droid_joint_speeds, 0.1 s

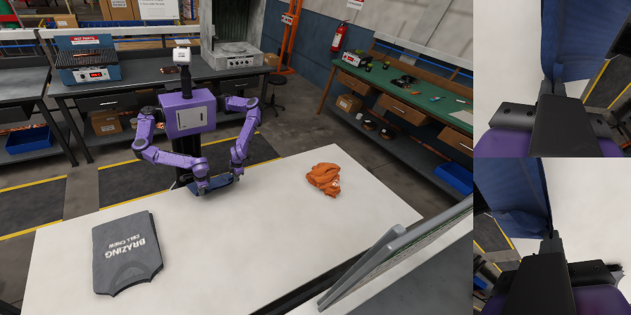R joints 86 23 98 71 -55 -118 -2, 588 -105 942, -3 0 -100, 100 0 -3, 4. L joints 114 21 55 80 95 85 112, 565 112 934, -2 0 -100, -100 0 2, 8. Torso joints 728. Base. Camera 1339 -326 1909, -65 36 -67, 43 90 7

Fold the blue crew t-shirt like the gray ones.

[-0.12, -0.17, 0.05, -0.36, -0.67, 0.53, -0.48, 1.00, -0.17, -0.20, -0.03, -0.35, -0.17, -0.28, 0.09, 0.92, 0.000, 0.000, 0.000, 0.00]
